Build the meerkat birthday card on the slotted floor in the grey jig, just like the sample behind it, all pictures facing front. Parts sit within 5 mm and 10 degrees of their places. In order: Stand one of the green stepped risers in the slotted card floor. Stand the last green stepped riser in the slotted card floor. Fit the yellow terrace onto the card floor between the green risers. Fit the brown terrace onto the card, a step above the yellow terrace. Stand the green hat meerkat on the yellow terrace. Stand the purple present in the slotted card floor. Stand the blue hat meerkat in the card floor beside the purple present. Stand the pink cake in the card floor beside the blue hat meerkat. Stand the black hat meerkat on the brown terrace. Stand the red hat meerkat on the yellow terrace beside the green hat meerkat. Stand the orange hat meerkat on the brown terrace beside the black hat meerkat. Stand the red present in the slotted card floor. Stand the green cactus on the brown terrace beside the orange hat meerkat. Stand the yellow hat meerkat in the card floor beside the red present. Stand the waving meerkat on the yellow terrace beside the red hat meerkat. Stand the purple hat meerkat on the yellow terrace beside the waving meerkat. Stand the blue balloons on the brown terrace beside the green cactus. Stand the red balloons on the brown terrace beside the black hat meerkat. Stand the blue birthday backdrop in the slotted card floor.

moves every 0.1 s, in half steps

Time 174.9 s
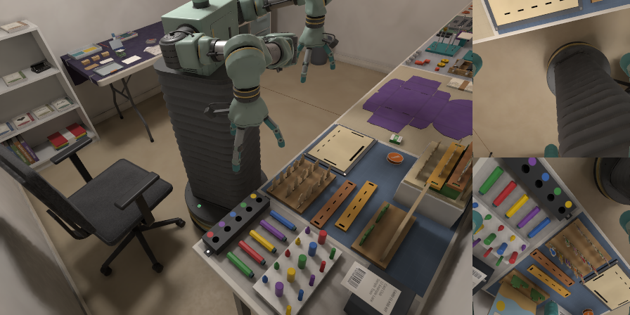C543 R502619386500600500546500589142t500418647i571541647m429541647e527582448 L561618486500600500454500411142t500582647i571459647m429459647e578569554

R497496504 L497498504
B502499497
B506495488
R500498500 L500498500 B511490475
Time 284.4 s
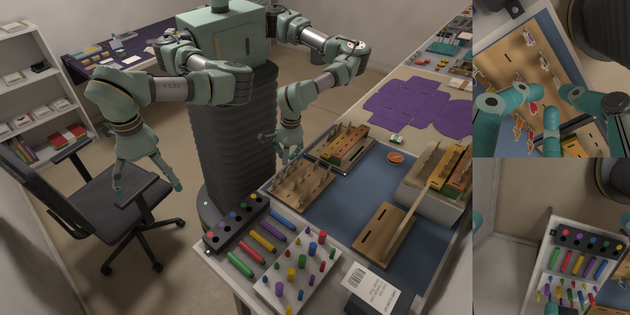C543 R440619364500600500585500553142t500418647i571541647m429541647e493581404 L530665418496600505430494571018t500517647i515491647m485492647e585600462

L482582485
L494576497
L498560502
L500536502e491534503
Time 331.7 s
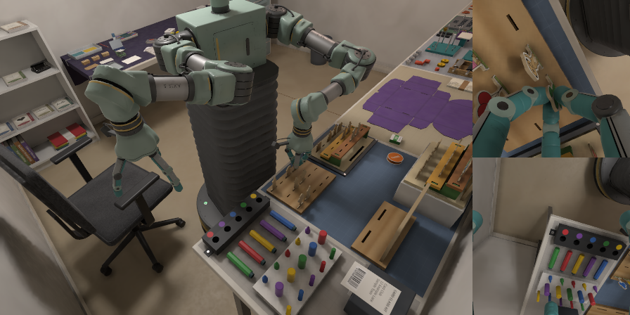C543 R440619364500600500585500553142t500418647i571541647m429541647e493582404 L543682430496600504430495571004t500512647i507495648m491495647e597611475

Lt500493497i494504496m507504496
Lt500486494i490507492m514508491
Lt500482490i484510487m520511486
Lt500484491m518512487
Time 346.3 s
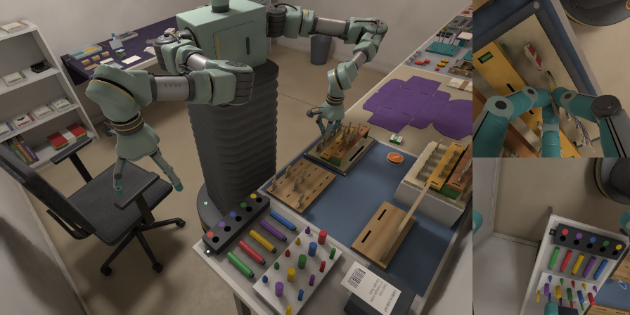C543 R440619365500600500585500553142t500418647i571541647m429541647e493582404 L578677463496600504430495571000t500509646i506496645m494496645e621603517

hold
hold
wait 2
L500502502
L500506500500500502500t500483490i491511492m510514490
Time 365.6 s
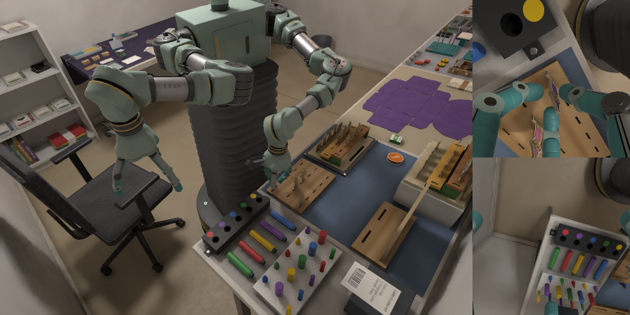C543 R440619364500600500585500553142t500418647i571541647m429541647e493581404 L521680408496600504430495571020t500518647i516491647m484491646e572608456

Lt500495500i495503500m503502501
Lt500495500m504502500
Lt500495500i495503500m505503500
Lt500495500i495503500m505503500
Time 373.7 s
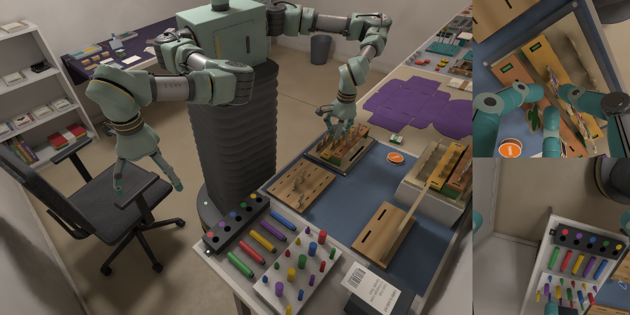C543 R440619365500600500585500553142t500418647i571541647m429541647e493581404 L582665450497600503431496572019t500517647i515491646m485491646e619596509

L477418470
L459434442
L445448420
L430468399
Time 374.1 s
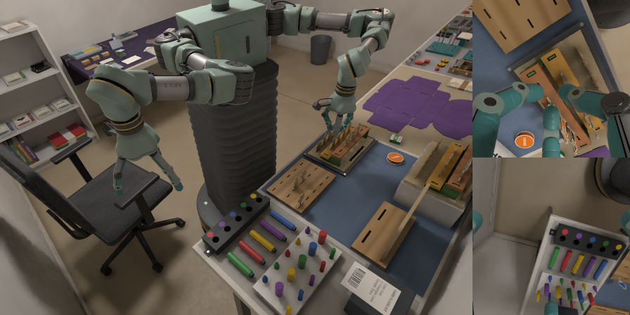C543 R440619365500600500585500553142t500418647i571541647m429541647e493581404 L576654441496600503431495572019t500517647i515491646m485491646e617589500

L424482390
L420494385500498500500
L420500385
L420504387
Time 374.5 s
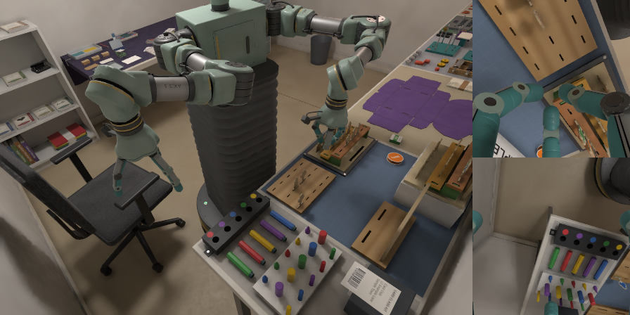C543 R440619364500600500585500553142t500418647i571541647m429541647e493581404 L563653421496600504430495572019t500517647i515491646m485491646e605588481

L420506387e403512392
L422510387e394516397
L424514388500500500500e386520405
L427526394
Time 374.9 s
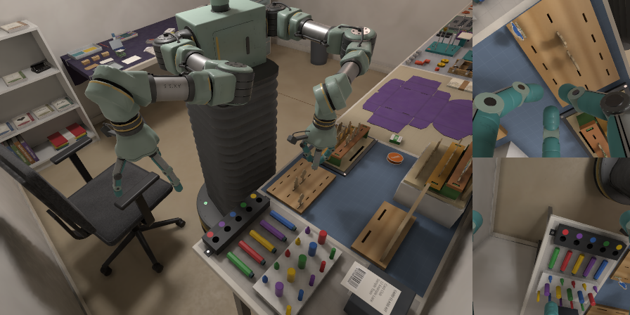C543 R440619364500600500585500553142t500418647i571541647m429541647e493581404 L550656402496600504430494571019t500517647i515491646m485491646e589590464

L433542403
L448564424498498500500
L463578445
L481588470
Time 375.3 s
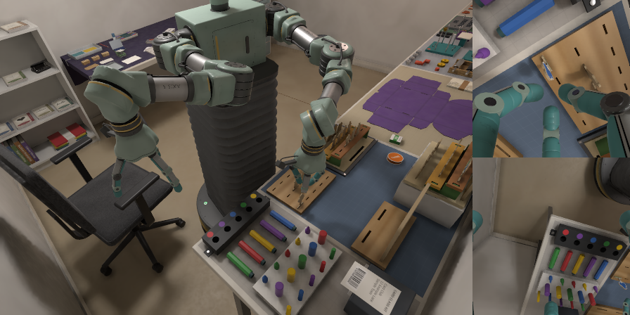C543 R440619364500600500585500553142t500418647i571541647m429541647e493581404 L541666389496600505430494571019t500517647i515491646m485491646e571596453

L490592486
L498578498
L500558502
L501532504
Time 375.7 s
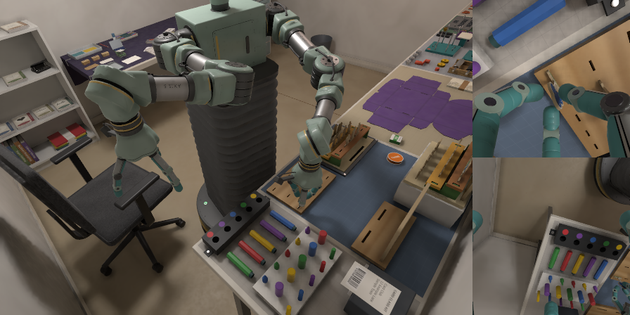C543 R440619364500600500585500553142t500418647i571541647m429541647e494581404 L541679388496600504430494571019t500517647i515491646m485491646e565604452

hold
hold
hold
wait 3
L501496506
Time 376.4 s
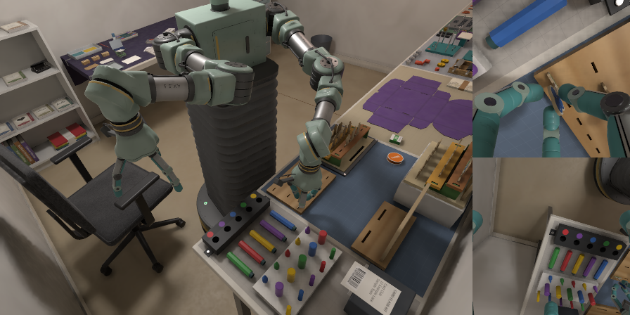C543 R440619364500600500585500553142t500418647i571541647m429541647e493581404 L541680388496600504430495571019t500517647i515491646m485491646e564606452

hold
hold
L501496506
hold
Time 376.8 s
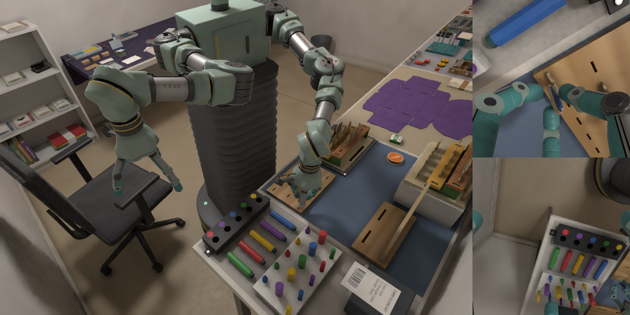C543 R440619364500600500585500553142t500418647i571541647m429541647e493581404 L541680388496600504430495571019t500517647i515491646m485491646e565606452

hold
hold
Lt500495500i496503500m504502500
L499496504
Lt500495500i496503500m504503500
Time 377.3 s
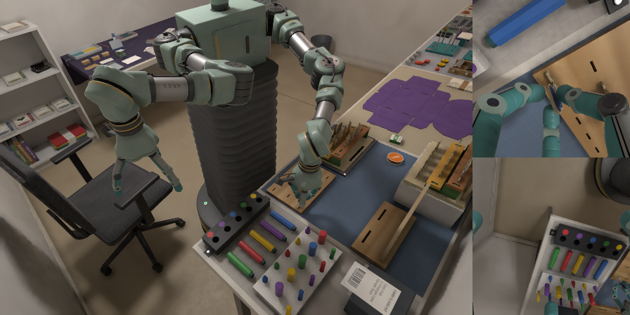C543 R440619364500600500585500553142t500418647i571541647m429541647e493581404 L541680388496600504430495571012t500514647i513493647m488493647e565606452

Lt500495500i496503500m504503500
Lt500495500i496502500m504503500
Lt500500499i495503500m505503500
Lt500501499i495503499m500500499
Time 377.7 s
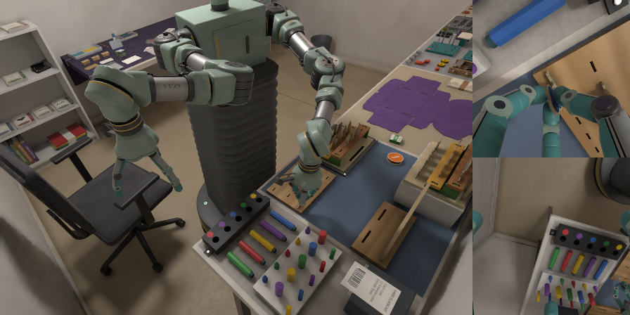C543 R440619364500600500585500553142t500418647i571541647m429541647e493581404 L541680388496600504430495571005t500511647i509494647m491494648e565605452

Li494504499
Lt500492497i494504496m507505496
Lt500486494i488507491m515509491
Lt500482491i484510487m520512487
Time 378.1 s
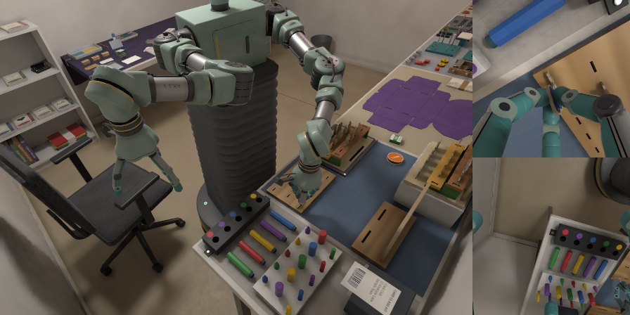C543 R440619364500600500585500553142t500418647i571541647m429541647e493581404 L541680388496600504430495571001t500510646i505496646m493496646e565605452

hold
Lt500485492i484511488
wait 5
L499490504
L499478504
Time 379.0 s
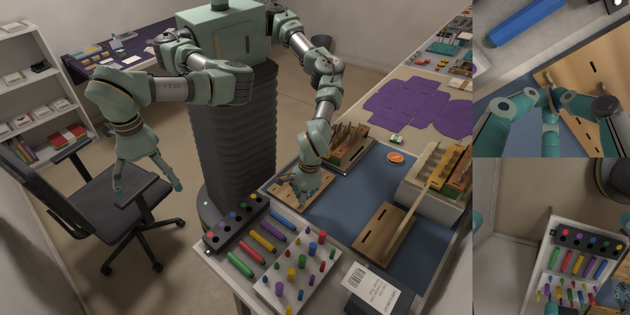C543 R440619364500600500585500553142t500418647i571541647m429541647e493581404 L541680388496600504430495571000t500509646i505496646m494496645e565605452

L503458509
L508434514
L520416526
L535410543e567452526
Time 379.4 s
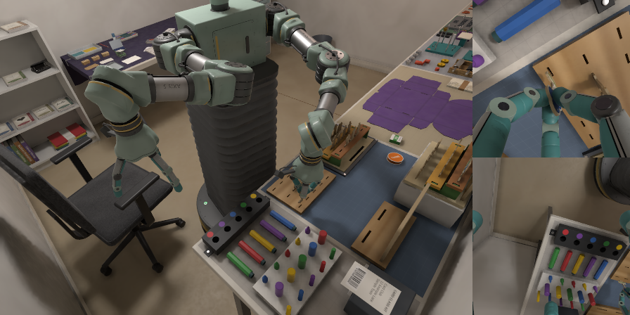C543 R440619364500600500585500553142t500418647i571541647m429541647e493581404 L542671390496600504430495571000t500509646i505496646m494496645e569600453

L552416564
L569428581
L581442595
L588454602
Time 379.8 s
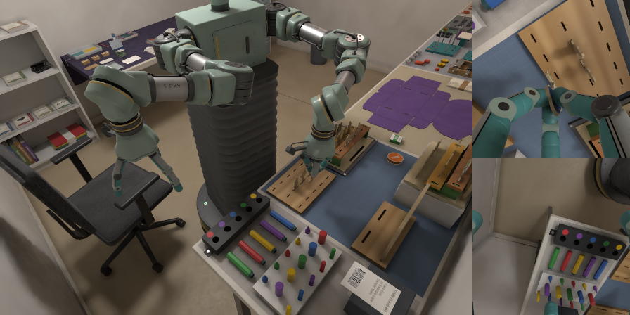C543 R440619364500600500585500553142t500418647i571541647m429541647e493581404 L552659401496600503430495571000t500509646i505496646m494496645e586592462

L590464605
L591468607e594482593
L591472607e587486598
L591476607e579488605
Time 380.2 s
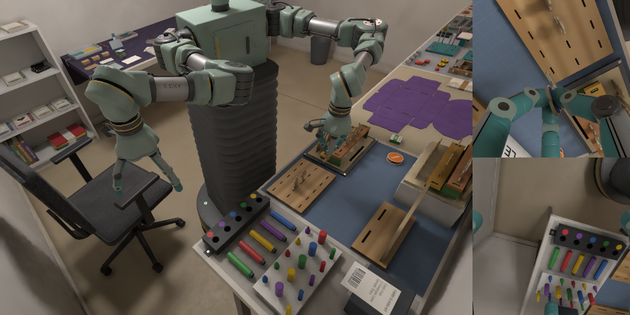C543 R440619364500600500585500553142t500418647i571541647m429541647e493581404 L567654418496600503430495571000t500509646i505496646m494496645e603588478

L588484604e570492603
L584498600
L574514588
L559534569
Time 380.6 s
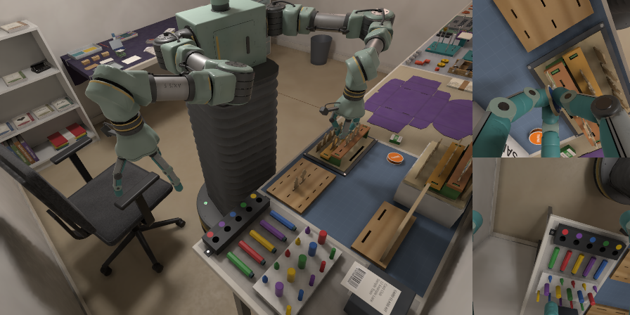C543 R440619365500600500585500553142t500418647i571541647m429541647e493581404 L581653434496600503430495571000t500509646i505496646m494496645e614587495

L539550547
L522560528
L508552514
L501532506
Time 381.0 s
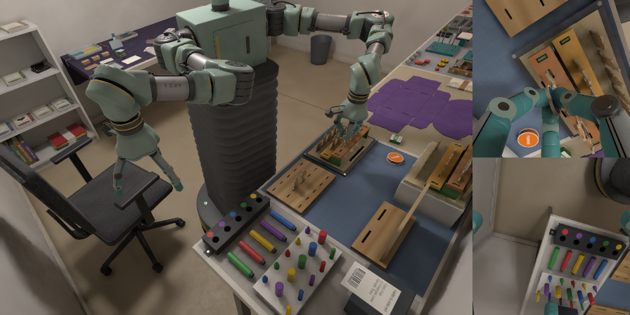C543 R440619365500600500585500553142t500418647i571541647m429541647e493581404 L587662440496600504430495571000t500509646i505496646m494496645e617592502

hold
hold
L498498502
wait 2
L498502502
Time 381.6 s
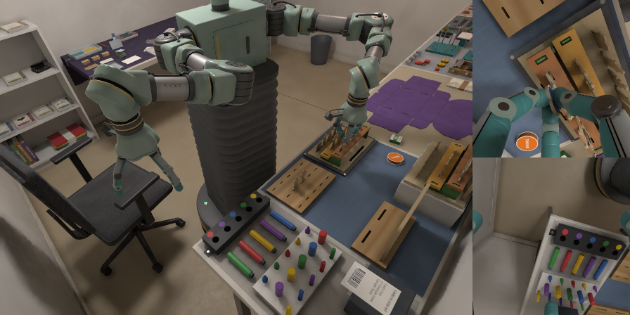C543 R440619365500600500585500553142t500418647i571541647m429541647e493581404 L587664440496600504430495571000t500509646i505496646m494496645e617593502

L498504502
L498506502500500498500
L500506502
L500506502
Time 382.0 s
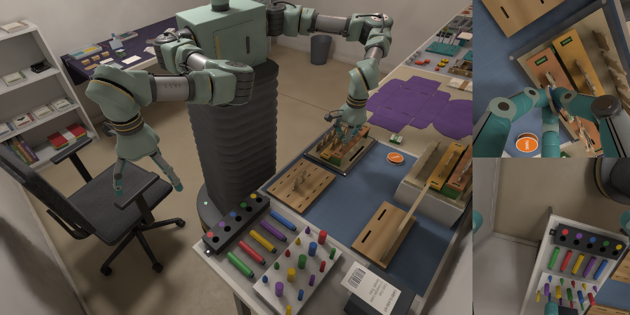C543 R440619364500600500585500553142t500418647i571541647m429541647e493581404 L587665440497600504430495571000t500509646i505496646m494496645e617594501

L500506502
L498506502
L498510502m517511488
L498514502
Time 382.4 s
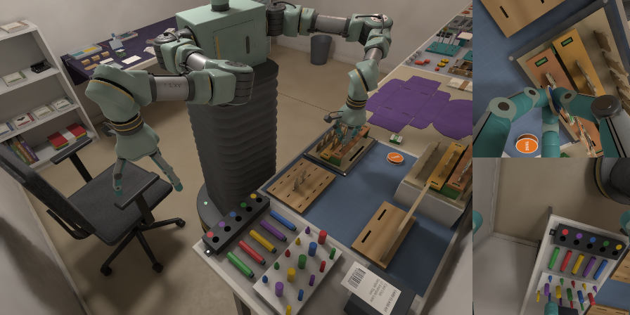C543 R440619365500600500585500553142t500418647i571541647m429541647e493581404 L587666440497600504430495571000t500509646i505496646m495496645e617594501

L500498502
hold
hold
Li483510487
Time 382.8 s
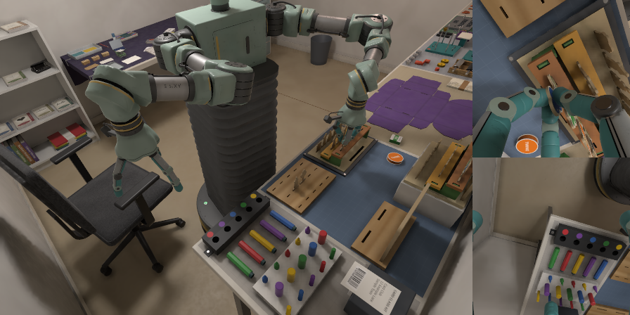C543 R440619364500600500585500553142t500418647i571541647m429541647e493582404 L587666440497600504430495571000t500509646i506496646m495496645e617594501

hold
hold
L498490502
L500486502
